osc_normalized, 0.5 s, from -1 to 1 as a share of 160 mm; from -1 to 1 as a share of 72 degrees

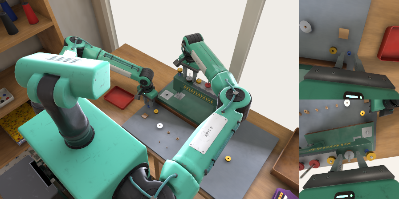R 681 78 244, 0 0 -100, -2 100 0, 44. L 532 239 49, -1 1 -100, -1 100 1, 30. Base. Camera -33 -382 1068, 44 47 -76, 68 -73 -6

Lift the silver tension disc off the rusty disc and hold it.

[-0.001, 0.001, -0.001, -0.002, 0.002, 0.000, 1.00, 0.000, 0.000, 0.000, 0.000, 0.000, 0.000, 0.45, 0.000, 0.000, 0.000]
